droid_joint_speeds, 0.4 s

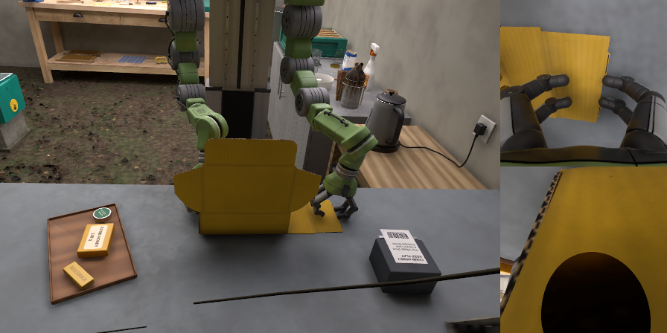R joints -15 -21 57 66 10 -83 -48, 579 -121 14, 55 -9 -83, 6 100 -6, 5, tips 18 -14 128, 18 7 125, -18 8 128, -18 -14 129. L joints 11 6 51 41 53 -125 -56, 558 253 3, 0 -16 -99, -1 99 -16, 43, tips 18 32 131, 18 -27 129, -18 -25 129, -18 31 130. Torso joints 723. Base. Camera 1347 -79 674, -84 9 -54, 7 100 6

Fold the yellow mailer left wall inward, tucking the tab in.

[0.00, 0.00, 0.00, 0.00, 0.00, 0.00, 0.00, 1.00, 0.000, 0.000, 0.000, 0.000, 0.000, 0.000, 0.000, 0.000, 0.000, 0.000, 0.000, 0.000, 0.03, -0.03, 0.09, -0.03, 0.15, -0.07, 0.04, 0.64, 0.000, 0.006, 0.002, 0.000, -0.006, 0.002, 0.000, -0.007, 0.003, 0.000, 0.008, 0.001, 0.000, 0.000, 0.000, 0.000]
